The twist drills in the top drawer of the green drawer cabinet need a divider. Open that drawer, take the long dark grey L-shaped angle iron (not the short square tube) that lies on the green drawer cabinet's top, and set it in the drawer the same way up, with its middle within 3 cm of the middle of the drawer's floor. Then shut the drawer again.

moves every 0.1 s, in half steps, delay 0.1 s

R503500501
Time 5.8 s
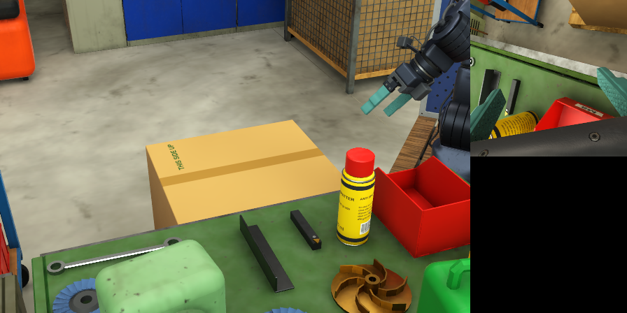C532 R573655554437577509559540570110e673571651

R498504501498498501500
R491510501494496502492
R476524504488492503500
R460538505482486505487
R444550506474480505500
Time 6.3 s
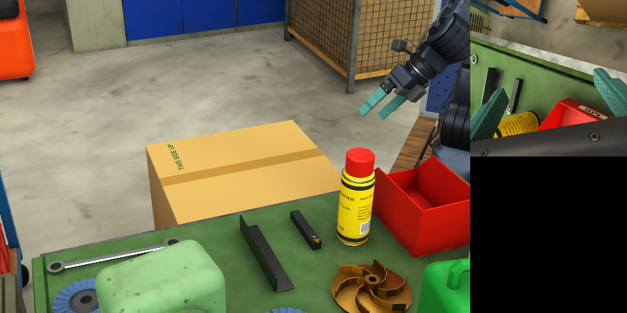C532 R568658554436577501555546569096e673571652

R435556507470478505493
R428560507467476507500
R429560505465474509494
R441550505471478507500
R464532504482486505500
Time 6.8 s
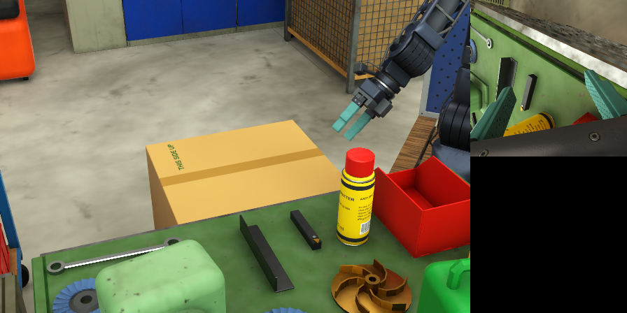C532 R551672556435569468539566564083e672570649

R481520500488492503500
R486516500492494503500
R487518499492494503500
R487518499492494503500
R490520499492494503500
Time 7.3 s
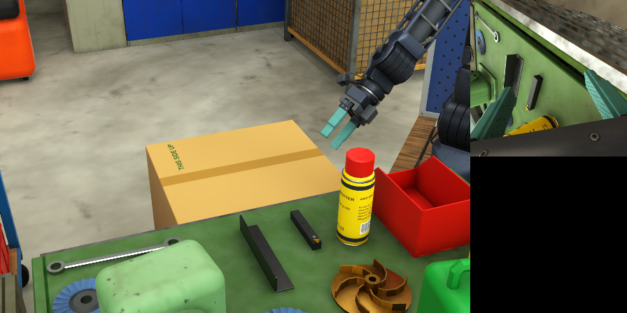C532 R547675556436566461535571561083e671569643

R489520498494494502500
R489520498493494500494
R484520498491494501500
R481524500488494503500e472494439
R477526501486492504500e463494440
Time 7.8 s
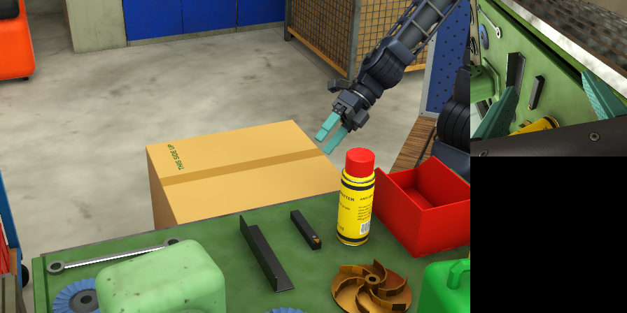C532 R543679556437562453531575558077e670568635

R474524500486490504500
R474526500486490504500
R468530499484488505495
R454544499477484505500
R440554499471478507495
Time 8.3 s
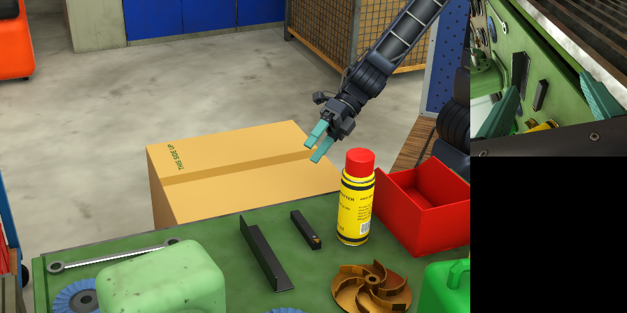C532 R534686556441552438522584549067e657568626

R434558498467476507500
R433560496467474507497
R433560493467474507500
R434560491467476507497
R435558488465476509500
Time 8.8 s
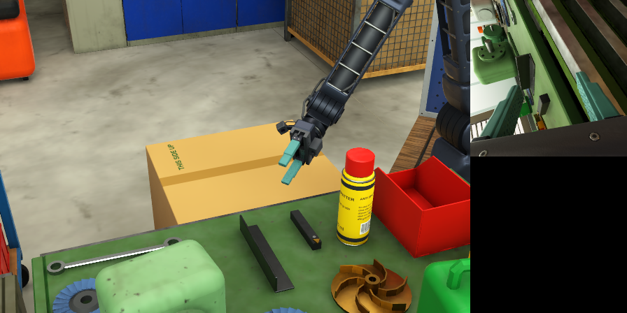C532 R519699555452532418511595530061e617575614

R436560487465476509497e305588484
R436560487465474509500
R441556479467476507496
R449548462471480507500
R465536446479486504500
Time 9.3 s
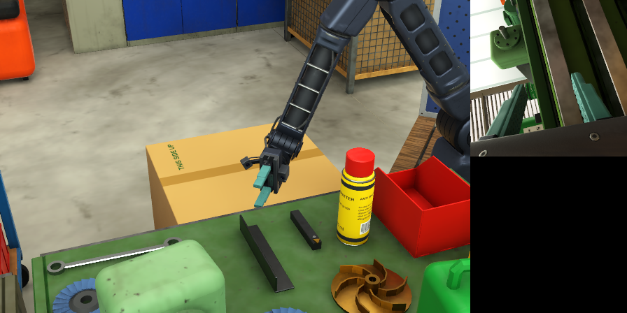C532 R504712550469506405501600505054e579595610

R481522438488490503500
R495510441494496502496
R500502452
R503500467
R503500483
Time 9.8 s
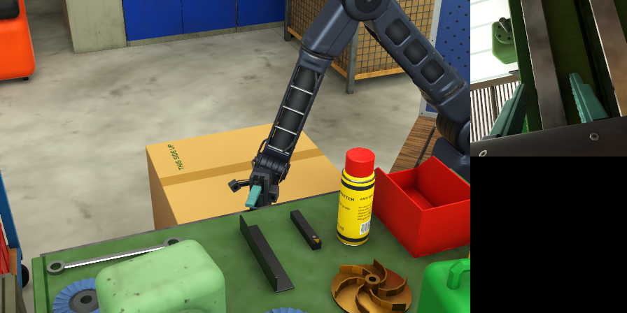C532 R501715538472500404500600500050e572601605

R504500495
hold
R503500501500500500460
R503500501500500500460
R503500501500500500460
hold
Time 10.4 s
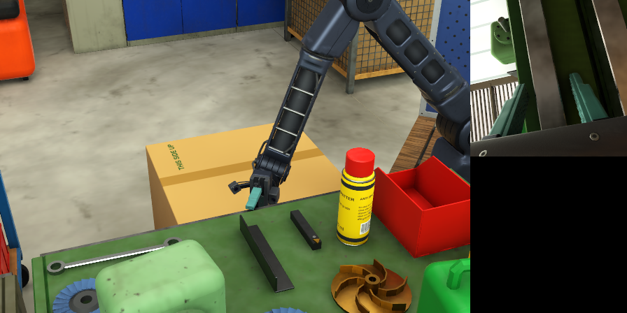C532 R502715537472500404500600500029e572601605

R503500501500500500471
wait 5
R500500507
R497500514
R496500519
R494500523
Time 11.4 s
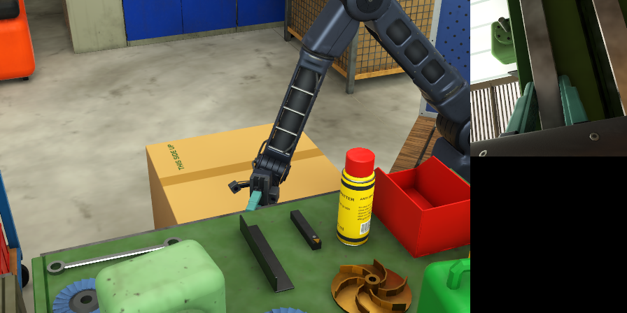C532 R501715538472500404500600500026e572601605

R493500529
R490500533
R489500538
R489500538
R489500541
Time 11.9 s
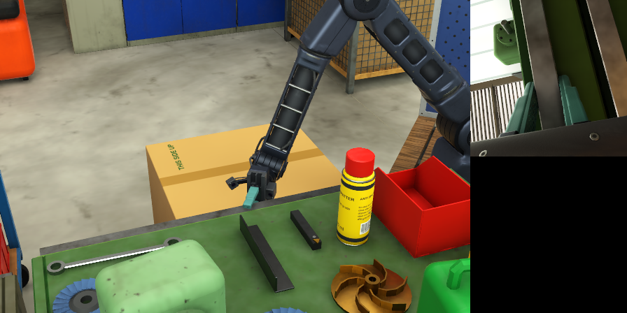C532 R499715544473500404500600499026e571601608

R487500542
R484500549
R483500554
R482500557
R481500563
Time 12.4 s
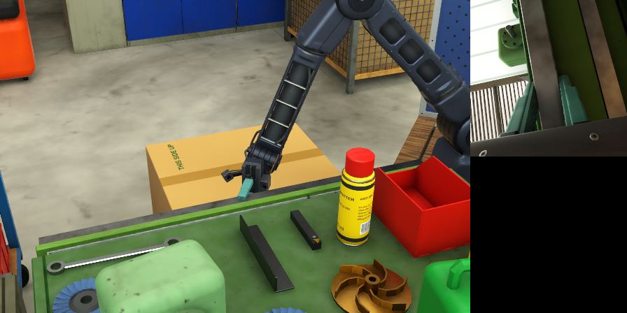C532 R496715554473499404500600499026e570602612

R479500566
R478500572
R475500579
R473500580
R472500585
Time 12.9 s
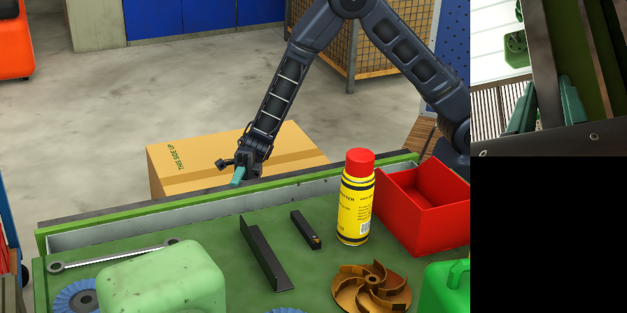C532 R490715571473499404500600499026e567604619

R470500589
R469500592
R468500590
R470500589
R471500583
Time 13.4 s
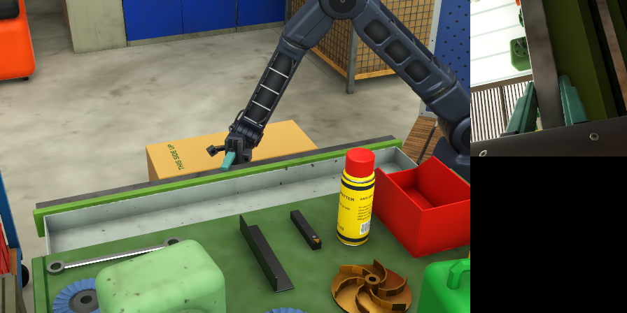C532 R484715589474499404500600499026e564607627

R472500578
R474500574
R477500570
R478500565
R479500559
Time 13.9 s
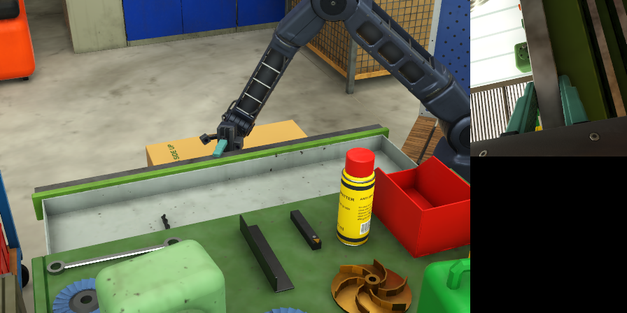C532 R478715605474499403500600499026e561610634

R480500556
R481500551
R483500547
R486500540
R487500535
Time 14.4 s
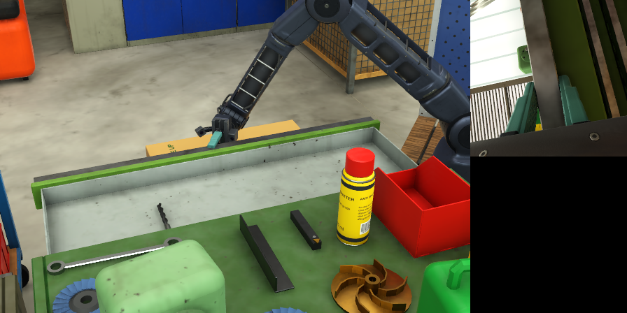C532 R475715616474499403500600499026e559613639

R487500532
R490500528
R491500523
R493500519
R493500514
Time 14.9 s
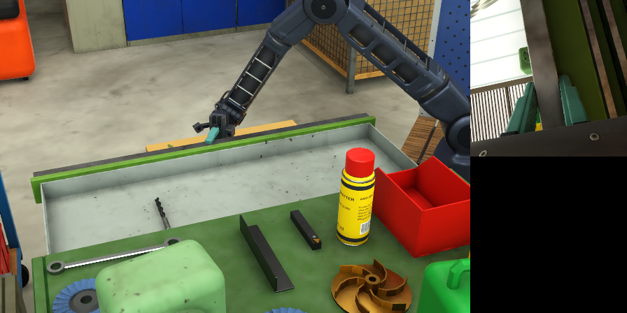C532 R473715621474499403500600499026e558614641

R495500510
hold
hold
hold
hold
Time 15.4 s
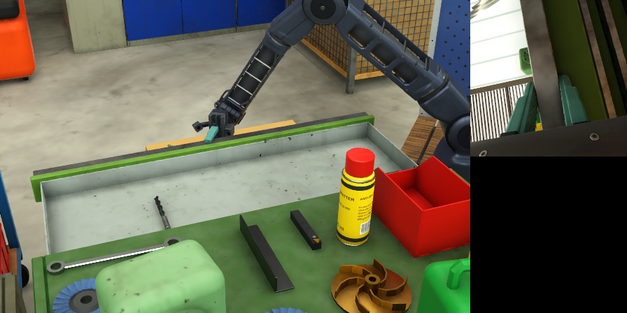C532 R472715622474500404500600499026e558614642

hold
hold
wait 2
R498500504500502500530
hold
hold
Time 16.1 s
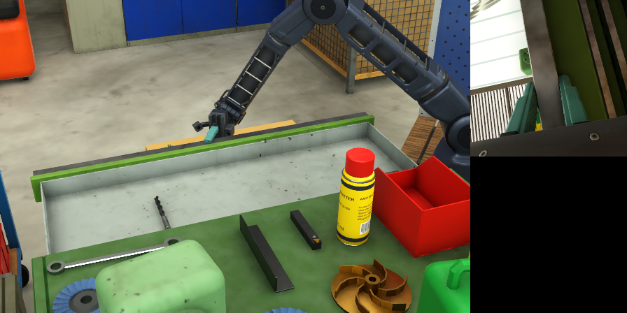C532 R472715622473500404500600500026e558614642

hold
hold
hold
R501500502
R499500513
R494496528501500502500
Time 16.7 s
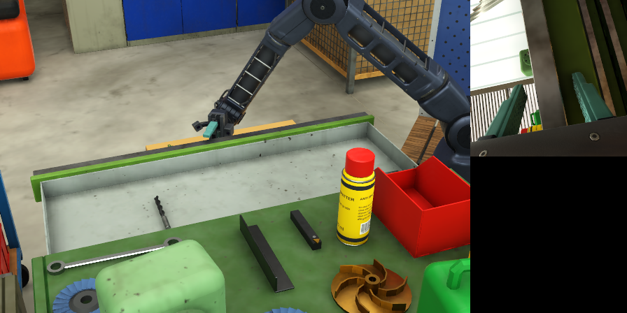C532 R471715623473500404500600500056e557615642

R487484549502498503500
R483464559504494509500
R491432537506488520500
R506406501509482528500
R516404463512478533500
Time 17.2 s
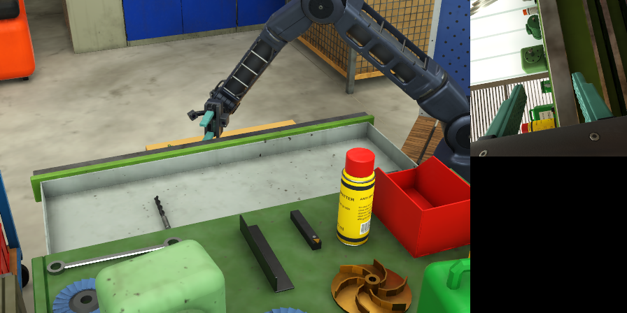C532 R469707632477500403492600502056e560612645

R523422437512478533500
R527446410512478533500
R531462394510478534497
R532476384510478534500
R533480383513478535500
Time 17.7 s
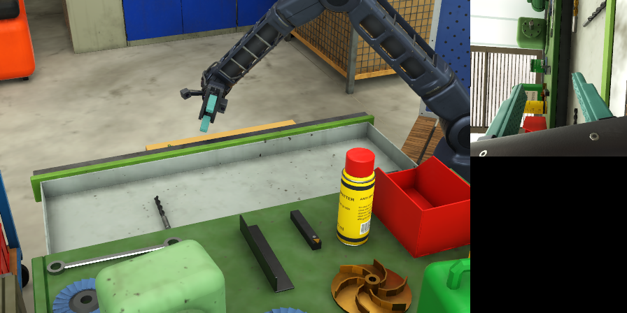C532 R475691611496507400462592508056e568603635

R533482383513478535500
R533482383512478533500
R531484382512478533500
R531482382512478533500
R532482381512478533500
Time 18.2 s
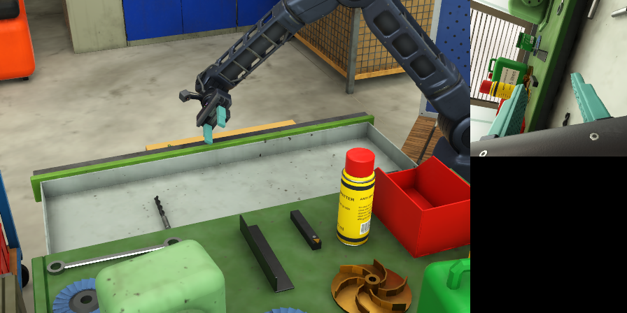C532 R482687584511517402437577507053e575597622

R532482384512478533500
R532484384512478533500
R530484385512478533497
R532482384513478535500
R532484384513478535500
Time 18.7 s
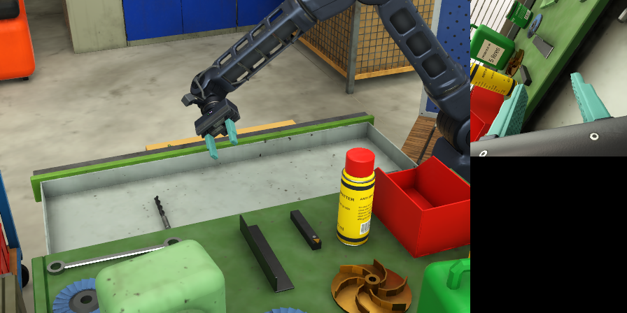C532 R489683556522531407418557500052e582593611

R532482384512478533500
R530484385512480533500
R527484384510480534500
R529486383510478534500
R529490383512478533500
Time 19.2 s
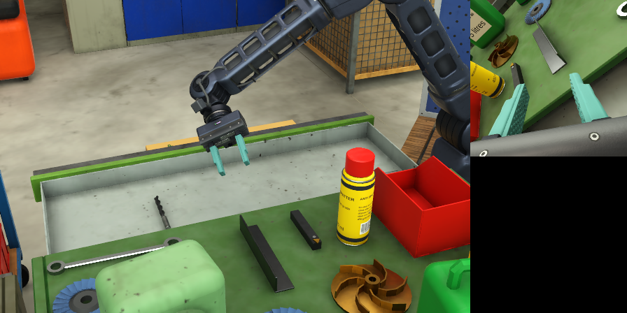C532 R494680532526544414407536490050e589590601

R530494385513478535500
R528504386513478535500
R525514388512478533500
R525524395511480531500
R522528409509484528500
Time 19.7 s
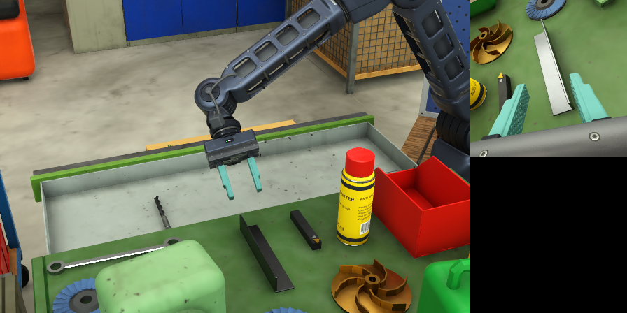C532 R500680505527560425404512475050e593591589

R517524434507488522500
R510518457504492514500
R507508481
hold
hold
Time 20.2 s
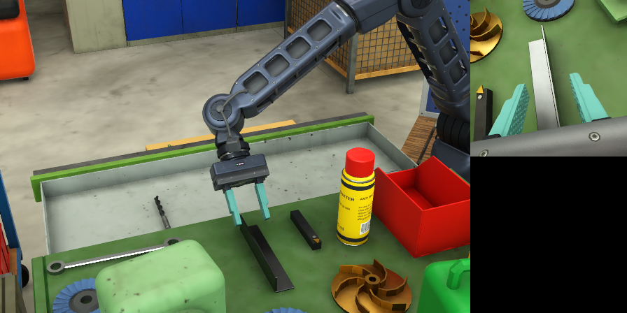C532 R503685492525566429405501467050e593593584

hold
hold
hold
R506500498
hold
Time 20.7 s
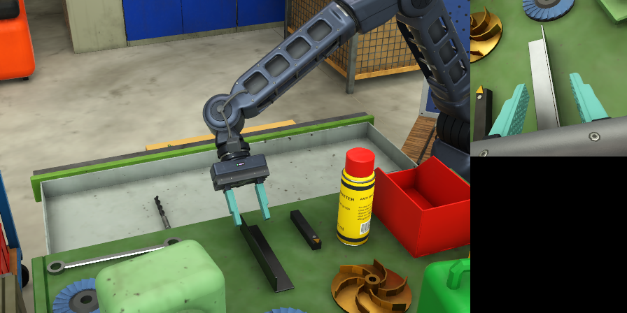C532 R503685492525566429405501468050e593592584

hold
hold
R505508497501500502496
R506518491501500502492
R510532482
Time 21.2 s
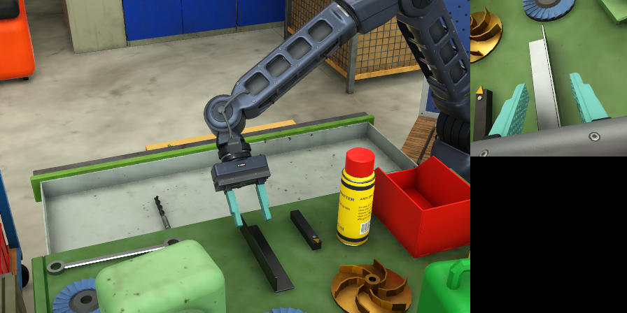C532 R504686492524567429405500468050e593593583

R511542476500500500488
R513548472
R511548473
R509540477
R508528483
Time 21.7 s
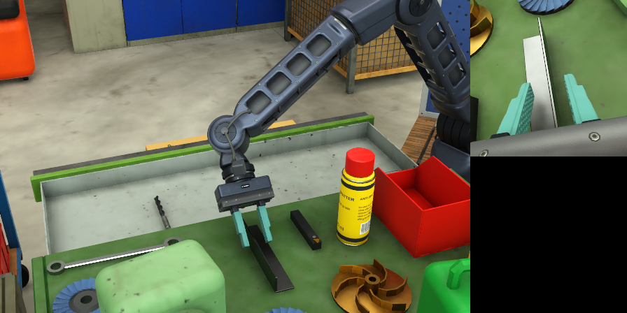C532 R506696486525566429405500467038e590596579

R506518491
R505508497500500500497
R503502501500500500497
hold
R503498501500500500462
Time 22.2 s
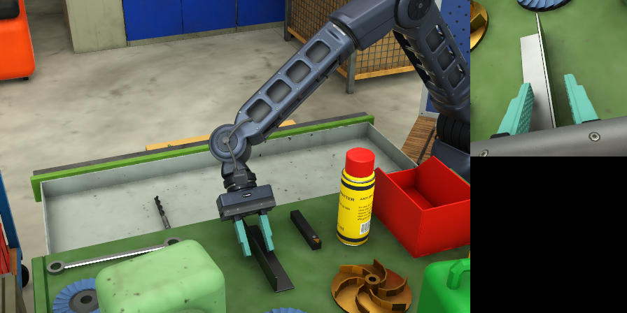C532 R506698485525566429405500467035e590597578

hold
hold
R503500501
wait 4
R500500500
hold
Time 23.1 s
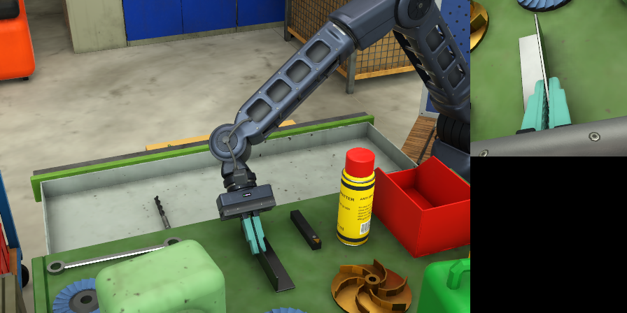C532 R506698485525566429405501467004e590597578

hold
hold
R503488501
R502470503
R502442518
R496428538
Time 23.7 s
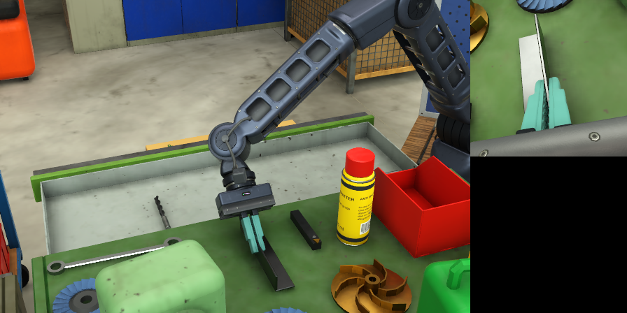C532 R506694485525567430405500467004e591595580

R490440576
R485466608e496482555
R483488631
R480494637
R479498640
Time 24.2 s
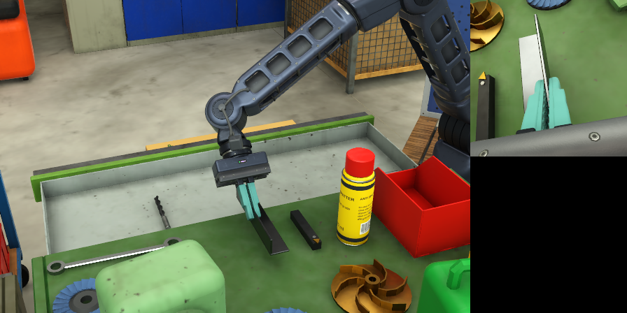C532 R503686504524567430405500468004e594589592

R479498640
R481500632
R485500627
R486502621
R489504615
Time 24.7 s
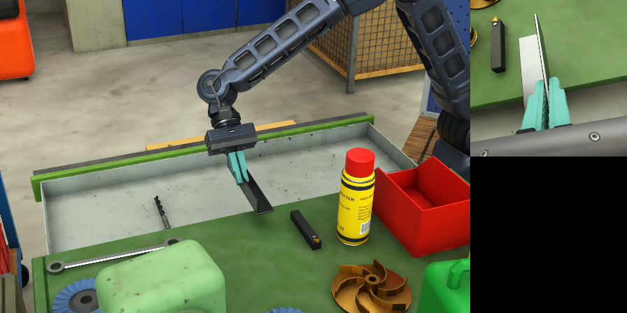C532 R497686537525566429405500468004e593587602

R492524601
R489546600
R492574565
R499590534
R502600511
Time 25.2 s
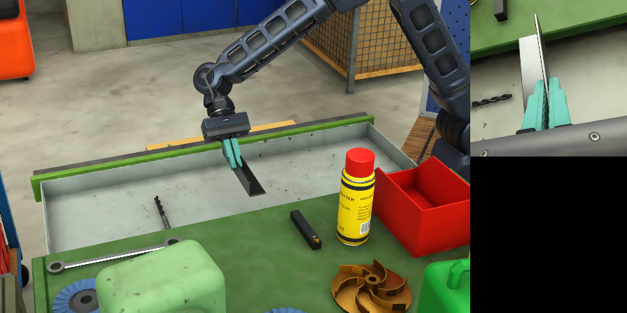C532 R494696558525566429405500467004e587590606

R503596505
R503576501
R503550501
R503524501
hold
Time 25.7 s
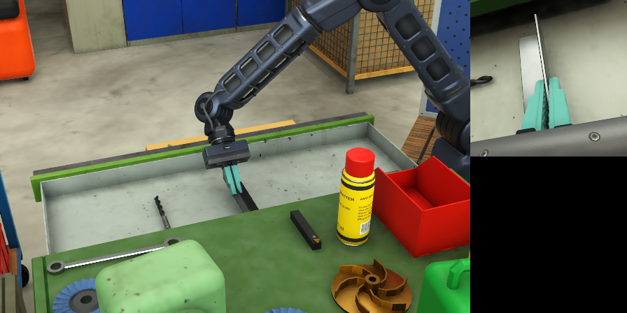C532 R494715559525566429405500467004e579596605

hold
hold
R502504499
R502512499
R503522498
R504524499
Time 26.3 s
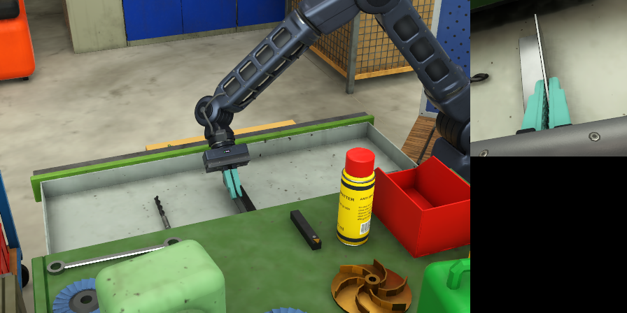C532 R494717559525567430405500467004e578597604

R503524501
R503520501500500500526
R503512501
hold
hold
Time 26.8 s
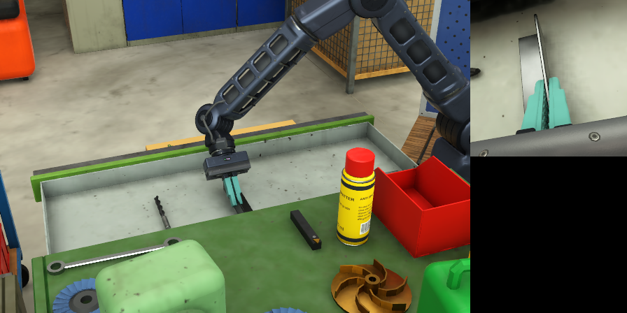C532 R494722559525567430405500467021e576598604

hold
hold
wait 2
R501490504
R497474514
R493446529
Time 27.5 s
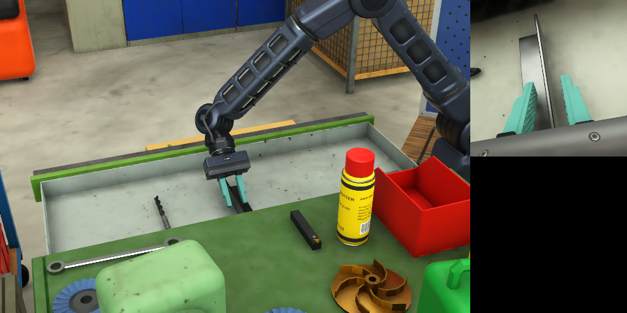C532 R493719560525567430405501467030e577598604

R489424541
R483412561498502501500
R478416576498506501494
R474432596498514501500
R471454605500520500489
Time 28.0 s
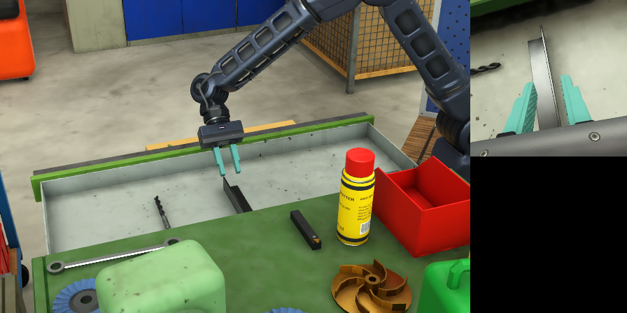C532 R489702574521566428404500471030e583592611

R468478619499524498500
R466494620497526499487
R466500623497528499500
R467500622498528501496
R467500622500528500500
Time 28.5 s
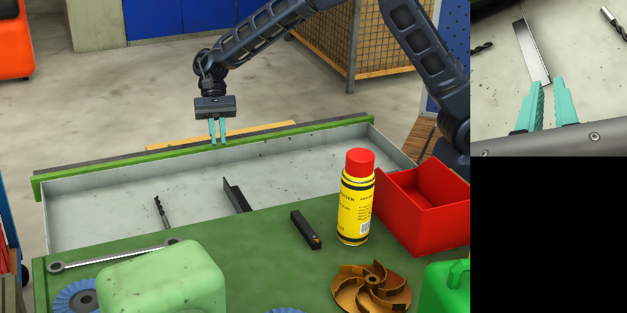C532 R479699605504565424400500494009e582592621

R468500623500528500500
R467500622498528501500
R469508621498528501491
R474536598498524501500
R482568571500518500500
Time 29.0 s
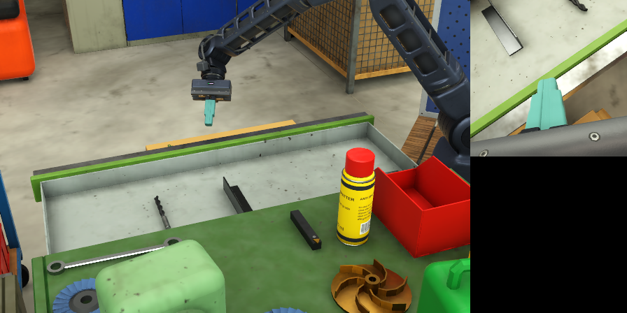C532 R472701630489564424401500514000e578595630

R494588528500510500500
R505584497
R511558473
R511530473
R510508482
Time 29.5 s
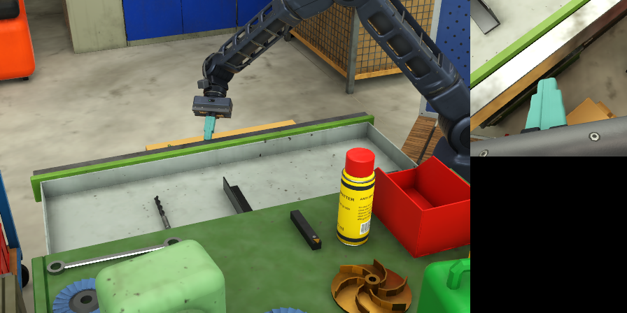C532 R472717631486564424402500518000e571600631

hold
hold
hold
R506500494
R507500488
R508500483
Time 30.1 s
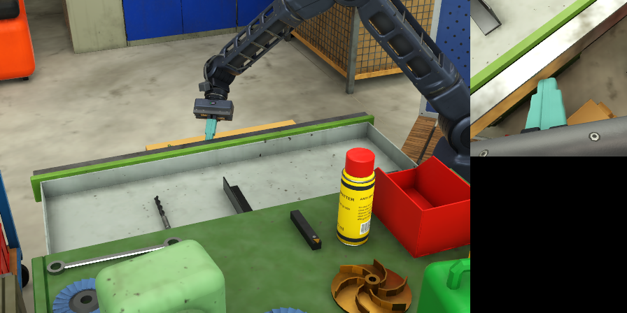C532 R473717629486564425402500519000e572599631

R509500477
R510500472
R513500468
R515500461
R518500455
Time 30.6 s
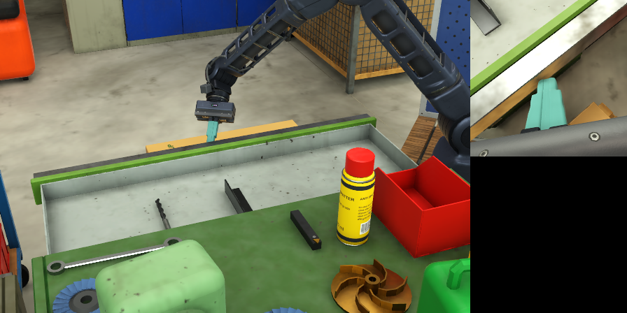C532 R474717625486565425402500519000e574597629

R520500446
R522500443
R523500437
R526500430
R527500425
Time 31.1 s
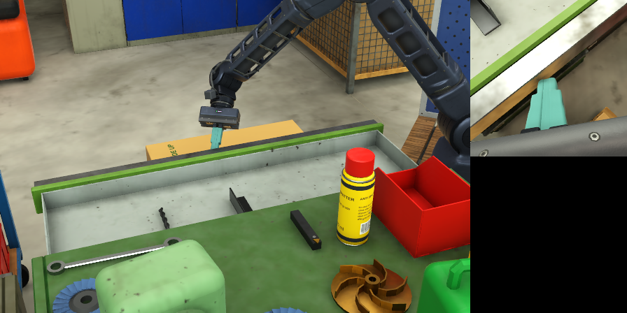C532 R478717614485565425402500519000e578594624

R530500418
R533500412
R534500406
R535500400
R538500397
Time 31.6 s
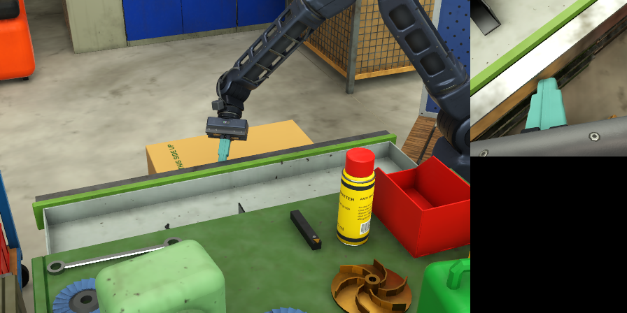C532 R484717596485565425402500519000e584590617

R538500397
R538500397
R536500405
R534500409
R531500415
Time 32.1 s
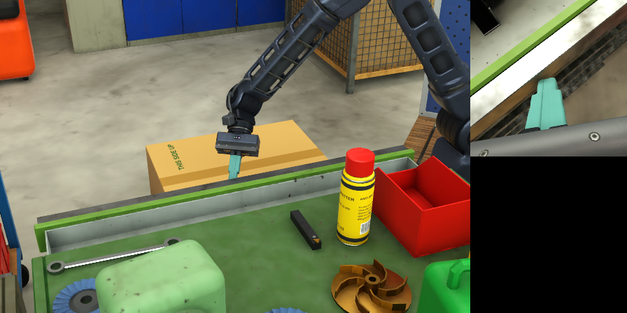C532 R493717572485565425402500519000e590587611

R530500421
R528500426
R526500430
R525500436
R523500444
